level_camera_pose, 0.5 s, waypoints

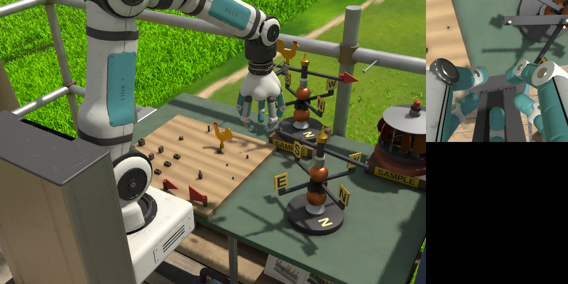R 93 615 1034, 0 100 0, -15 0 -99, 40, tips 0 -28 147, 27 -8 147, 16 23 147, -16 23 146, -27 -9 146. Base. Camera 901, -3 54 84, 100 5 0
R523654508500600500485500401040t500500500i500500500m500500500r500500500l500500500 B500500500

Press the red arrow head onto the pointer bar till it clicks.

R488674519500600500540500408041r500501500l500499500
